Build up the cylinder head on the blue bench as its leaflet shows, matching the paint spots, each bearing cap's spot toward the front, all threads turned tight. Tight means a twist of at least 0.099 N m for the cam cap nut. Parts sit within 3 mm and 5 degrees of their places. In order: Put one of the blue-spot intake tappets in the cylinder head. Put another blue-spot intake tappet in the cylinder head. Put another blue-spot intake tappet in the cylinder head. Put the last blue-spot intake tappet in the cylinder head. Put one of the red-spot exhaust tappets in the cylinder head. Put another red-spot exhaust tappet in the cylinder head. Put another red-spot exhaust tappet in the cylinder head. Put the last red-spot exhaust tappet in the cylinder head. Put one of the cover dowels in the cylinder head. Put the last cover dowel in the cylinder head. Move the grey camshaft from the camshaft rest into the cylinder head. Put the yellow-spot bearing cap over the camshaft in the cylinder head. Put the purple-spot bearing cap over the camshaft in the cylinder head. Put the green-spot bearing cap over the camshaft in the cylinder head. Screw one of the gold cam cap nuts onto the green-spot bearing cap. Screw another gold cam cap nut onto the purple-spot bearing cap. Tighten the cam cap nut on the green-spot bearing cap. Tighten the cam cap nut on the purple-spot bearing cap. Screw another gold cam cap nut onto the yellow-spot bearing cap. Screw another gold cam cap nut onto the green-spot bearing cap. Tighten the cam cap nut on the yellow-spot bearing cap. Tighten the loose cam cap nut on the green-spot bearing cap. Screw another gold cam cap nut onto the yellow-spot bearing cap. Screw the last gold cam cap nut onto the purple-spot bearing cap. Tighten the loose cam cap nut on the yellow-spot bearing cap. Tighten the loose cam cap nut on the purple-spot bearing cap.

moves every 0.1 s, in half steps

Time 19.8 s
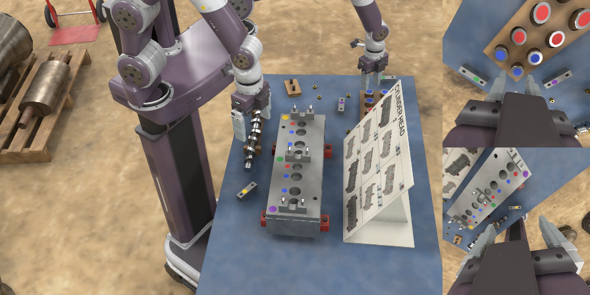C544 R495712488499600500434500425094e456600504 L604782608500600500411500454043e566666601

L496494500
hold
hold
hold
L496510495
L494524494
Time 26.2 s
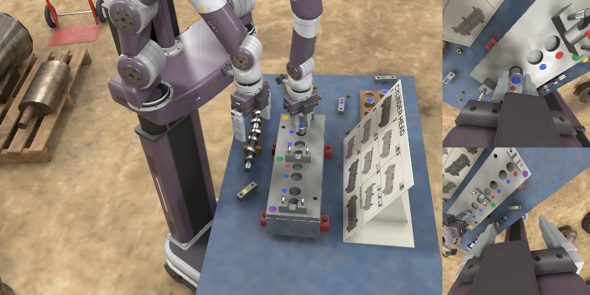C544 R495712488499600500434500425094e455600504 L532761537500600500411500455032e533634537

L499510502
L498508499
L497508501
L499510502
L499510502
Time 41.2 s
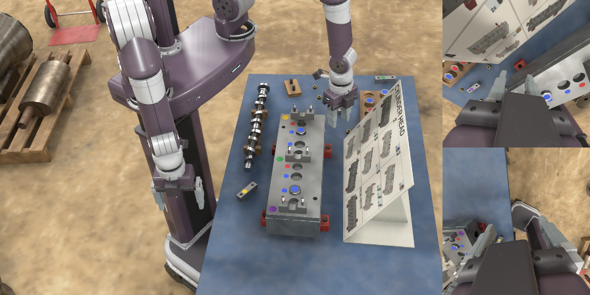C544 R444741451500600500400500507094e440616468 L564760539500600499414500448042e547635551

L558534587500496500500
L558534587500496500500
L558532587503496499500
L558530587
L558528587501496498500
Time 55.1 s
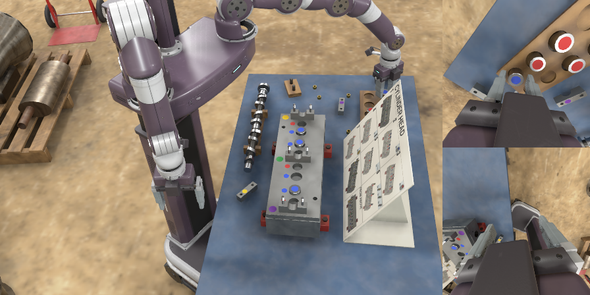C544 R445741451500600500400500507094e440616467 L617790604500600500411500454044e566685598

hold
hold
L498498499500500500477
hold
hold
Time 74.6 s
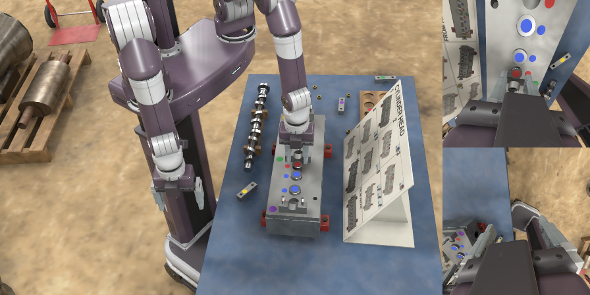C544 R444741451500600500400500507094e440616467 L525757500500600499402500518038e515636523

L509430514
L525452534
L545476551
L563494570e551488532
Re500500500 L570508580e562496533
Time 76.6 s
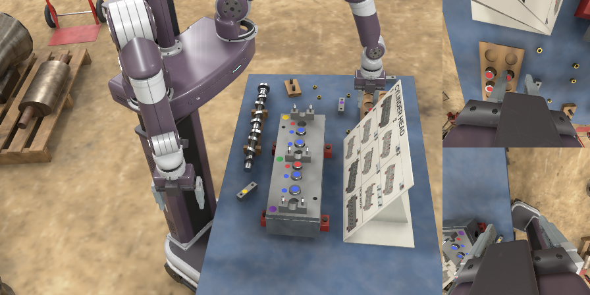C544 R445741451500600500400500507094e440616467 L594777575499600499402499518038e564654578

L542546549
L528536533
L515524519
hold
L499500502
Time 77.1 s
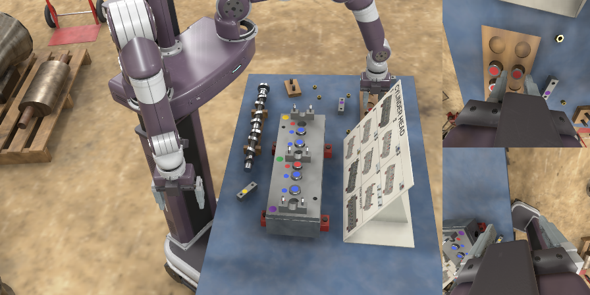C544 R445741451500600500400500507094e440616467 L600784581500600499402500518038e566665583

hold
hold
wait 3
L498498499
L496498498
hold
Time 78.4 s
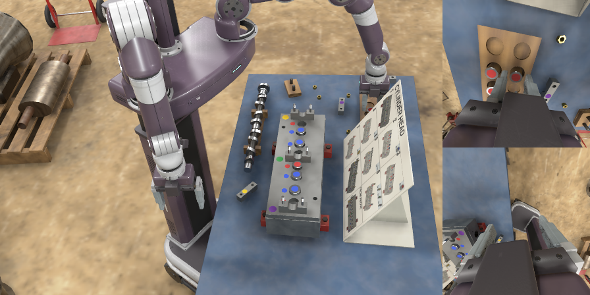C544 R445741451500600500400500507094e440616467 L599788581500600500402500518038e566668583

L497512501
L497508501
L498504499
hold
hold
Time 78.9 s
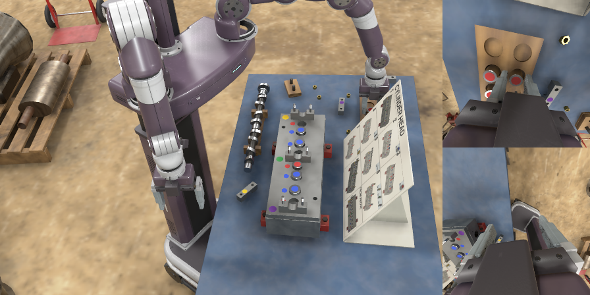C544 R445741451500600500400500507094e440616467 L599790581500600500402500518038e566670583

L497498501500502500479
hold
hold
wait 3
L497476501
L493452496
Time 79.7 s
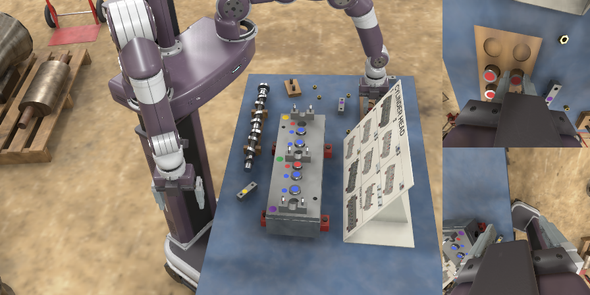C544 R445741451500600500400500507094e440616467 L599788581500600500402500519028e566669583

L475442480
L457442461
L441444448
L431448438
L427452436
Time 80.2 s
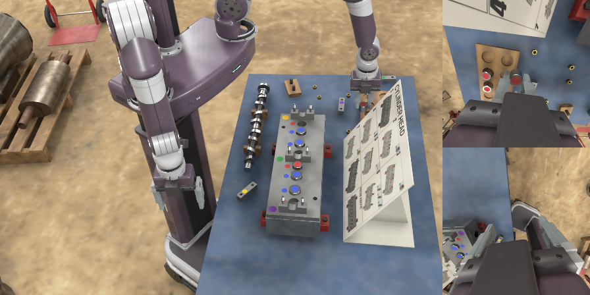C544 R445741451500600500400500507094e440616467 L588773570501600500402501519028e562650574

L426454436
L425456433
L425458433499500502500
L425460433
L424464435
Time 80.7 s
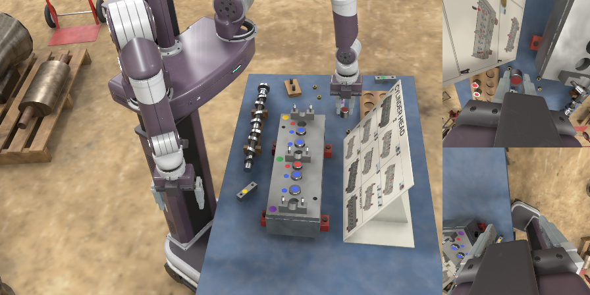C544 R445741451500600500400500507094e440616467 L568762551501600500402501518028e551636559

L425466433
L423468432
L423474432
L422478429
L422482429
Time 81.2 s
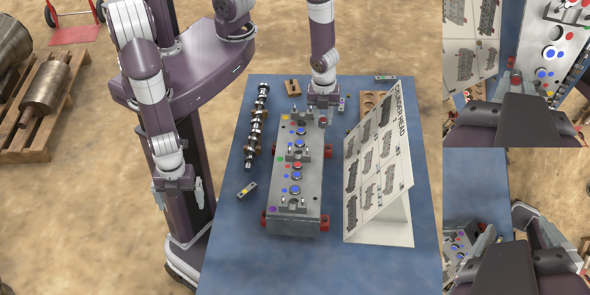C544 R444741451500600500400500507094e440616467 L547754532501600500402501519028e534628544

L422486429
Re499500502 L428490435e446494449
L437498444
L454516459
L470530475
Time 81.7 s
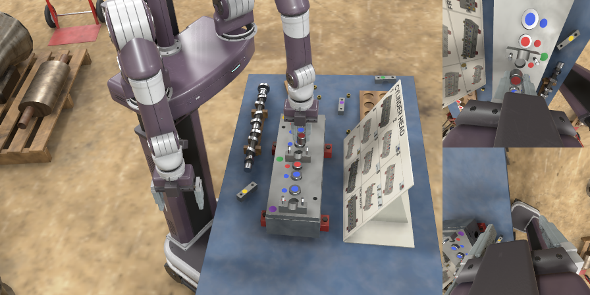C544 R444742451500600500400500507094e440616467 L529754516501600500402501519028e521628531

L486534488
L496530498
L501518503
hold
hold
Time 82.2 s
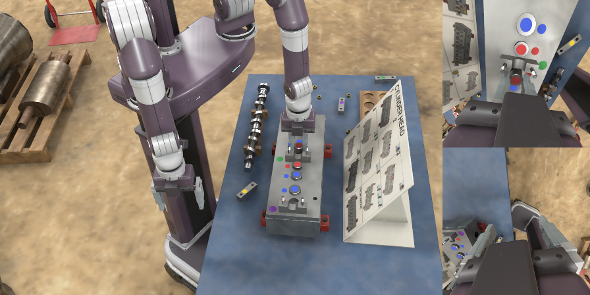C544 R444741451500600500400500507094e440616467 L528760514500600500402500519028e521634527

hold
hold
hold
L500498504
L500498504
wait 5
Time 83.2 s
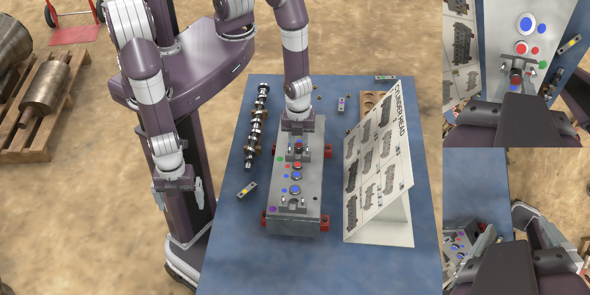C544 R444741451500600500400500507094e440616467 L528760514500600500402500519028e521634527

L500500500
L501504498
L501508498
L499508502
L499508502
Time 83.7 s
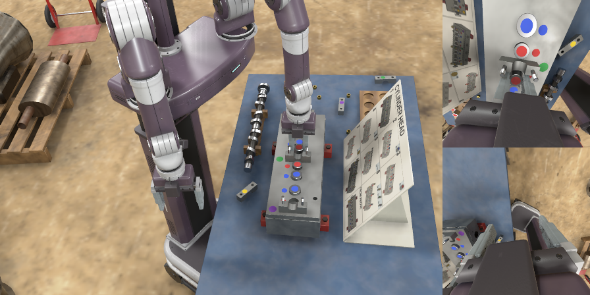C544 R444741451500600500400500507094e440616467 L528762513500600500402500519028e521636527

L499510502
L501510503
L501510503
L501510503
L501510503
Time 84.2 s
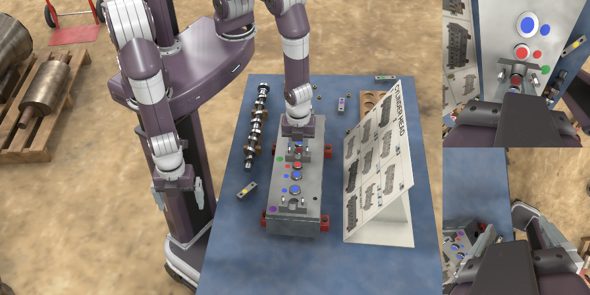C544 R444741451500600500400500507094e440616467 L528765513500600500402500519028e522639526

L499506502
L499502502
hold
L501500503
hold
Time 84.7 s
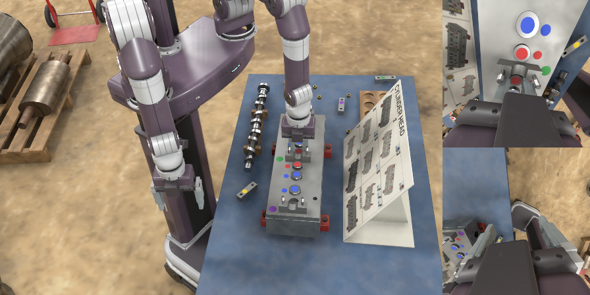C544 R444741451500600500400500507094e440616467 L528766513500600500402500519028e522640525

L501500503500500500510
hold
hold
hold
L499490502
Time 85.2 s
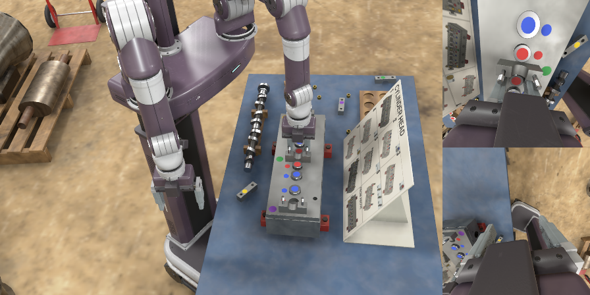C544 R444741451500600500400500507094e440616467 L528766513500600500402500519038e522640525

L499466502
L500444504
L499432506
L507436513
L521460529
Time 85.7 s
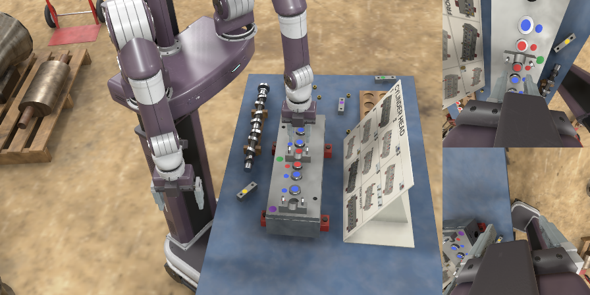C544 R444741451500600500400500507094e440616467 L529751515500600499402501519038e519627531

L537484549
L555502568
L564512579
L570516582
L572520581
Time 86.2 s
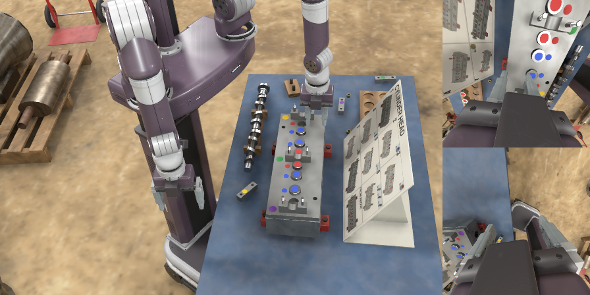C544 R445741451500600500400500507094e440616467 L546753534500600500402500519038e533627543

L575522576
L577524573
L578526571
L581528570
L582530566
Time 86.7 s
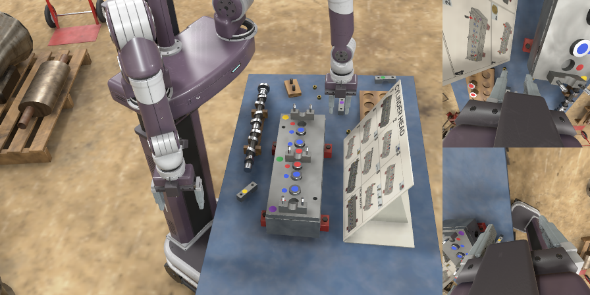C544 R445741451500600500400500507094e440616467 L567761553499600499402499519038e550634559

L583534562
L583536560
L585536557
L586538555
L586540550502498496500
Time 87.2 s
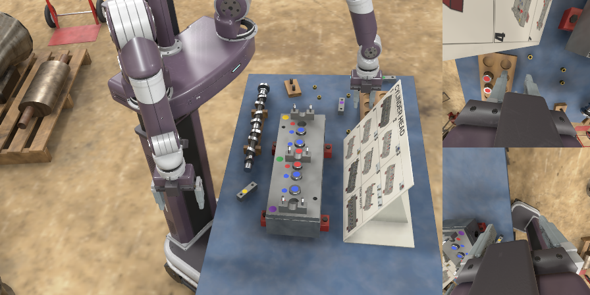C544 R445741451500600500400500507094e440616467 L590771568499600499402499519038e561648573

L588542547
L586542543
L575538538
L561534530
L542526520
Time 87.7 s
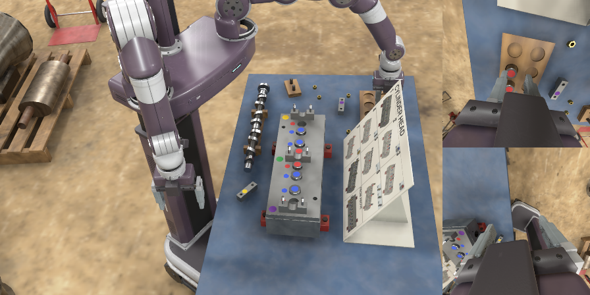C544 R445741451500600500400500507094e440616467 L610782578499600500402499518038e567668581

L524518510
hold
hold
L498498499
L498500499500500500500
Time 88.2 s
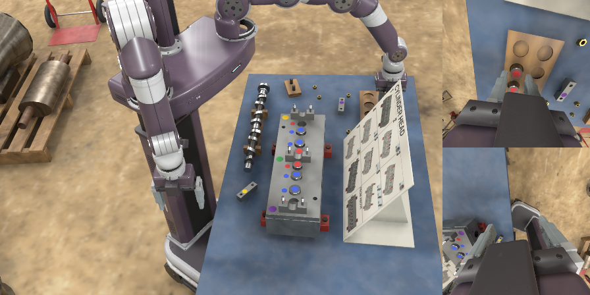C544 R445741451500600500400500507094e440616467 L612784579500600500402500518038e567673582

hold
hold
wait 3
L497496501
hold
hold
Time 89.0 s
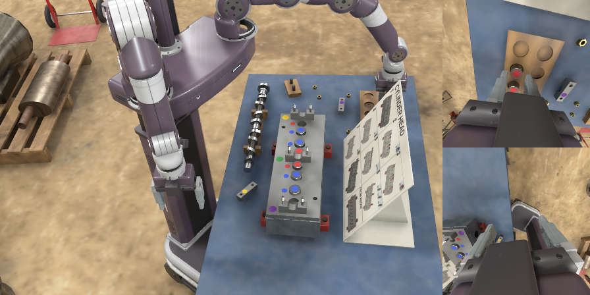C544 R445741451500600500400500507094e440616467 L612784579500600500402500518038e567673582

L496510498
L495520497
L496520498
L500516500
L499512502
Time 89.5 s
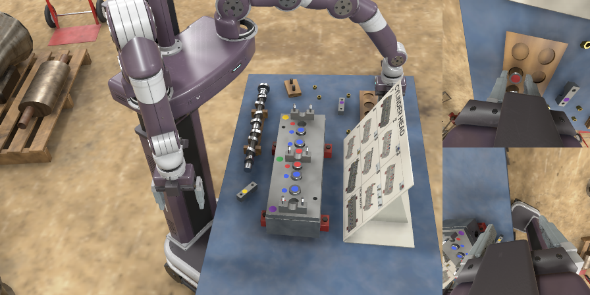C544 R445741451500600500400500507094e440616467 L612789578500600500402500518038e567678582

L497508501
L497504501
hold
hold
L498498499500500500479
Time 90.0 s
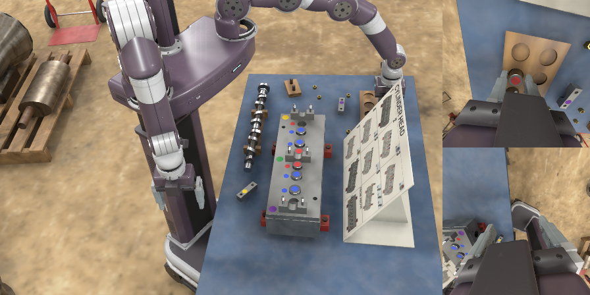C544 R445741451500600500400500507094e440616467 L612790578500600500402500518038e567679582

hold
hold
hold
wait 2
L497472501
L490448497
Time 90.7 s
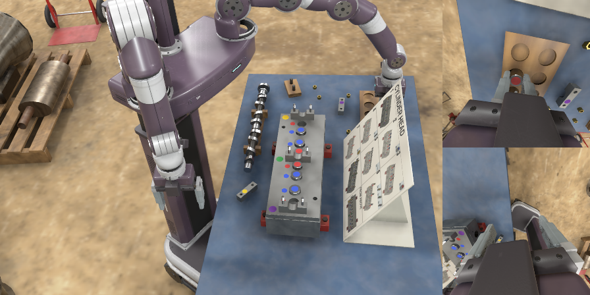C544 R445741451500600500400500507094e440616467 L612788578500600500402500518028e567677582

L469438486
L443438472
L427438459
L417440451
L415442448
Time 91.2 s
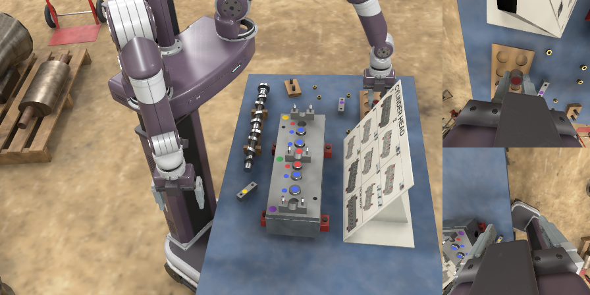C544 R445741451500600500400500507094e440616467 L598772570501600500402501518028e563653575

L417444447
L416448444
L416454442
L417460435
L417466431
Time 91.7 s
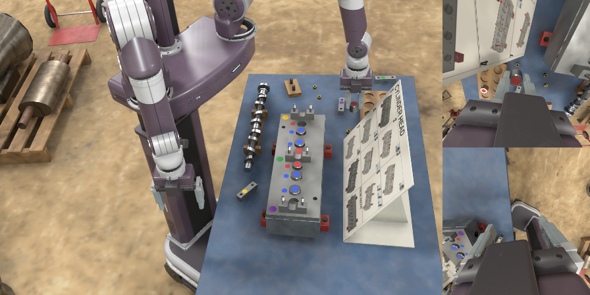C544 R445741451500600500400500507094e440616467 L576759554501600500402501518028e552636562

L418470429
L421472426
L422472425
L426470422
L430470420
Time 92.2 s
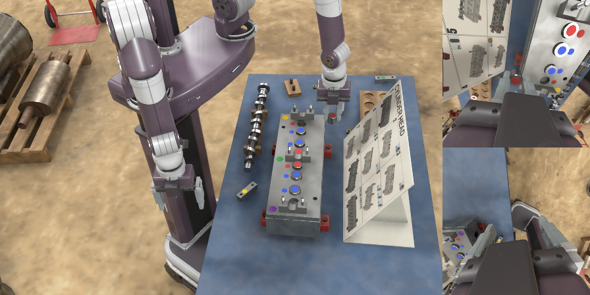C544 R444741451500600500400500507094e440616467 L556752535501600501402501518028e537627547

L432472419
L434472415
L438474413
L441478410
L442486408
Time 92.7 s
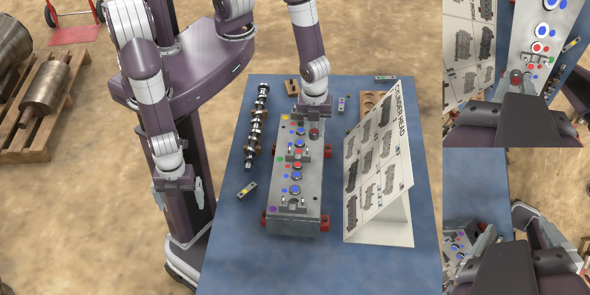C544 R444741451500600500400500507094e440616467 L537745509501600501402500518028e521624535

L446500406497500501500
L450512403
L455518401
L457520402
L460522404
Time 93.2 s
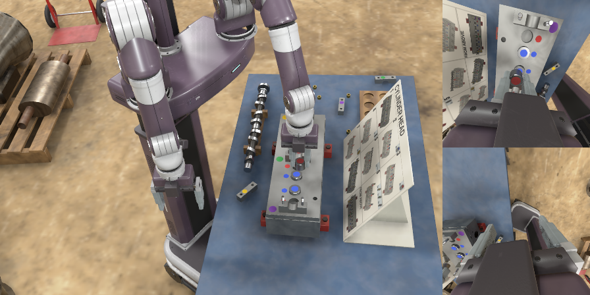C544 R444741451500600500400500507094e440616467 L524748482500600501402500518028e511634521

L466524411
L476532435
L485540460
L492540480
L498532495
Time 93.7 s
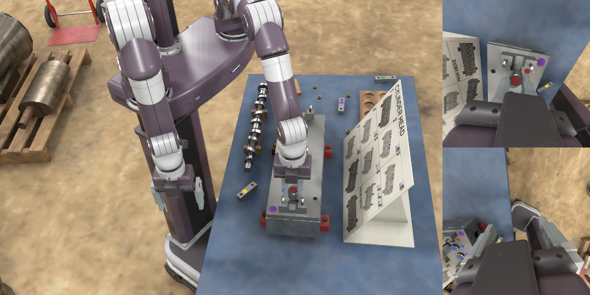C544 R444741451500600500400500507094e440616467 L518758467500600501402500518028e507649513

L499516502
hold
L499498502
hold
L501498503
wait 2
